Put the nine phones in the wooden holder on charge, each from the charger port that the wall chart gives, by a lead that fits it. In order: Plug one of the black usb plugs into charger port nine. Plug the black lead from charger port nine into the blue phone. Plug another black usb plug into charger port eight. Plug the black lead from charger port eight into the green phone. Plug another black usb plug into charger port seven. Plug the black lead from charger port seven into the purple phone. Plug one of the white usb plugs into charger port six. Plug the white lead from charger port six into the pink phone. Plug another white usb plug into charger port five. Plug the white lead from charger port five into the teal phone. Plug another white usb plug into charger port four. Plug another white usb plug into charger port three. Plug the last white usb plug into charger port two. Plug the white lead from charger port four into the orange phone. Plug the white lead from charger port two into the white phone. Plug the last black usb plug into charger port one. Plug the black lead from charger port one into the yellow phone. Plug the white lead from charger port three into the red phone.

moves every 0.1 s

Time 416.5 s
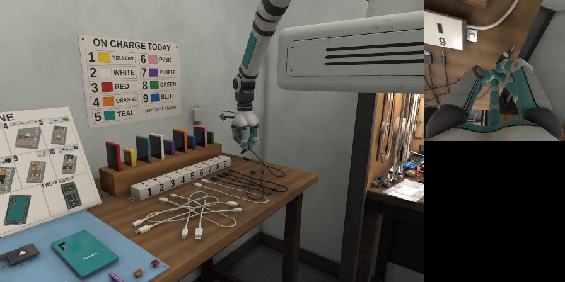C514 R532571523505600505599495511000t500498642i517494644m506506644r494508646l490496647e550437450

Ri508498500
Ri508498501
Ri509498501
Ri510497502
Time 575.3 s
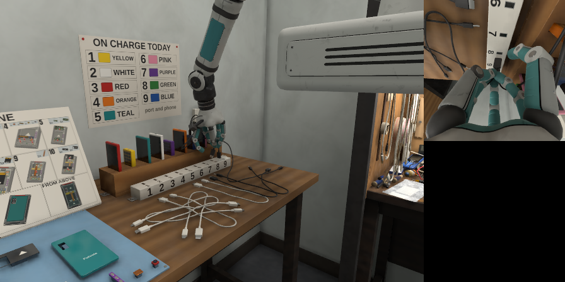C514 R501564505517596523498477597000t500495643i548484647m504506643r493509646l490499648e527426435

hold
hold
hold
R500500499
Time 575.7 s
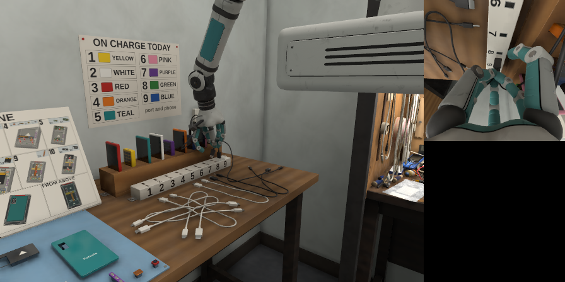C514 R501564505517596523498477597000t500495643i548484647m504506643r493509646l490499648e527426435

R499503497504503498500
R498506495508507496500
R498505496507505497500
hold
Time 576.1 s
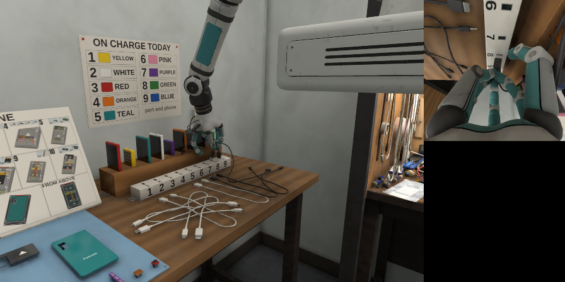C514 R500566504522593529503470595000t500495643i548484647m504506643r493509646l490499648e524428434

hold
hold
hold
hold
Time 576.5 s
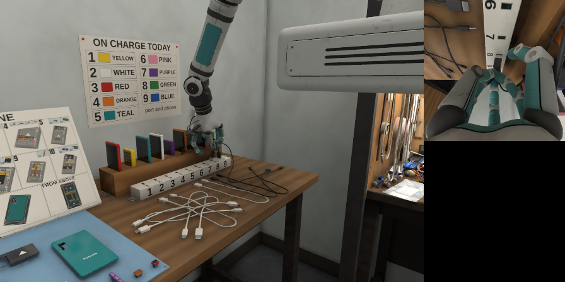C514 R500566504523593529503470595000t500495643i548484647m504506643r493509646l490499648e524428434

hold
hold
hold
hold
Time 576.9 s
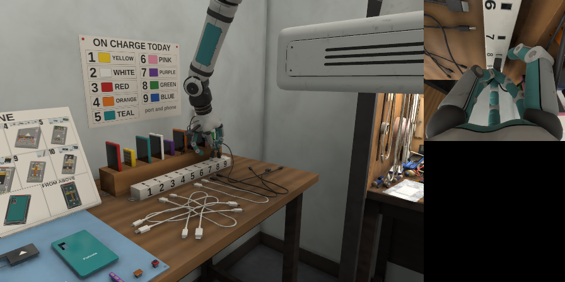C514 R500566504523593529503470595000t500495643i548484647m504506643r493509646l490499648e524428434

hold
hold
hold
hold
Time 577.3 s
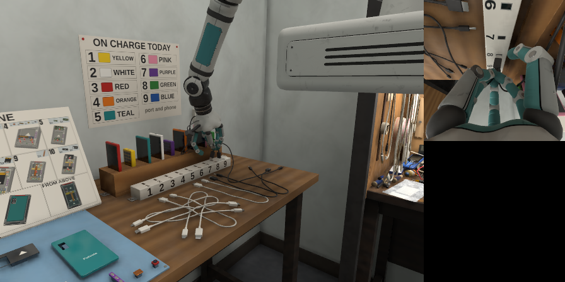C514 R500566504523593529503470595000t500495643i548484647m504506643r493509646l490499648e524428434

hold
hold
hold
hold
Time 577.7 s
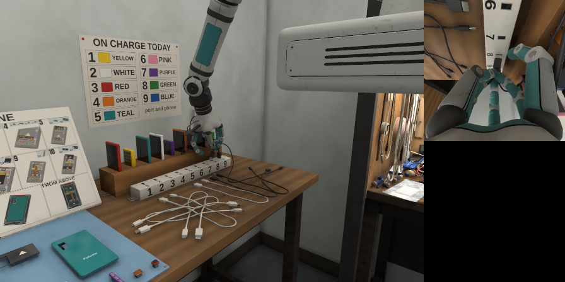C514 R500566504523593529503470595000t500495643i548484647m504506643r493509646l490499648e524428434

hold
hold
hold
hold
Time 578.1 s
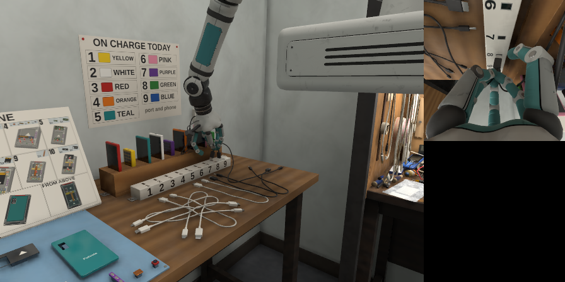C514 R500566504523593529503470595000t500495643i548484647m504506643r493509646l490499648e524428434

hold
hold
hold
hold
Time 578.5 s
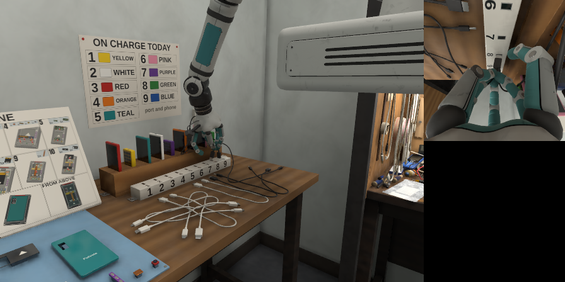C514 R500566504523593529503470595000t500495643i548484647m504506643r493509646l490499648e524428434

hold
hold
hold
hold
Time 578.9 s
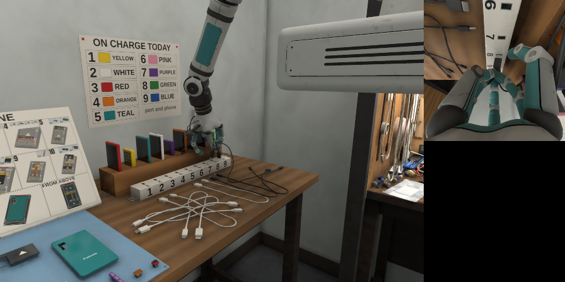C514 R500566504523593529503470595000t500495643i548484647m504506643r493509646l490499648e524428434

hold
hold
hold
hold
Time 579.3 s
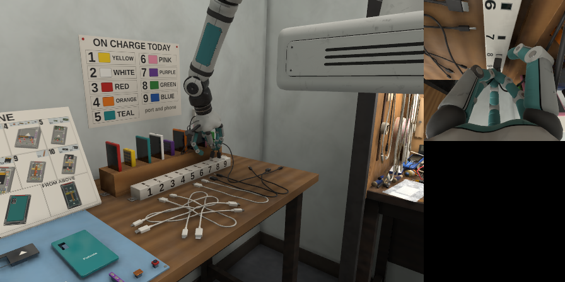C514 R500566504523593529503470595000t500495643i548484647m504506643r493509646l490499648e524428434

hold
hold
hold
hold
